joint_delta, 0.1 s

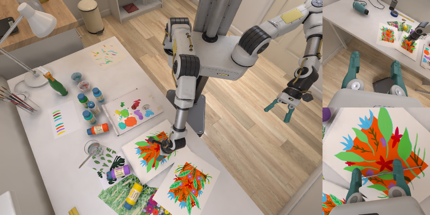R joints -13 74 -7 69 -24 40 -68, 552 -177 37, 6 -37 -93, -99 -14 0, 72. L joints 129 69 87 143 136 -21 -41, 372 302 295, 74 -36 -57, -43 -90 1, 72. Torso joints 703. Camera 748 -167 909, -46 -4 -89, -16 99 4

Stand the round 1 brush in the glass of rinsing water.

R500511500490501499504500
